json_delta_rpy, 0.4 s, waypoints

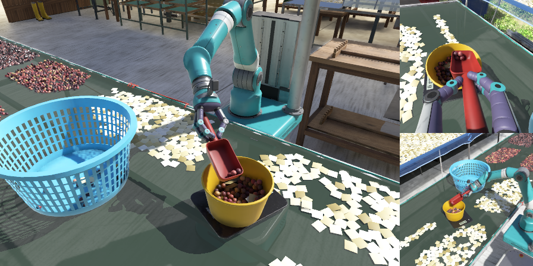R 548 186 192, 51 64 -58, 83 -54 14, 10, tips 0 -12 121, 10 8 122, -10 16 122. Camera 1053 545 608, -65 -52 -55, -62 79 -2

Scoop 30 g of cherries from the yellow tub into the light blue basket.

{"arm": {"position": {"x": -6.7, "y": -7.8, "z": 4.2}, "rotation": {"roll": 3.3, "pitch": -2.2, "yaw": -0.1}, "grip": 0.00, "thumb": {"thumb_x": 0.0, "thumb_y": 15.2, "thumb_z": -7.1}, "index": {"index_x": 0.0, "index_y": -1.0, "index_z": -0.1}, "middle": {"middle_x": 0.0, "middle_y": -24.6, "middle_z": -12.0}}}
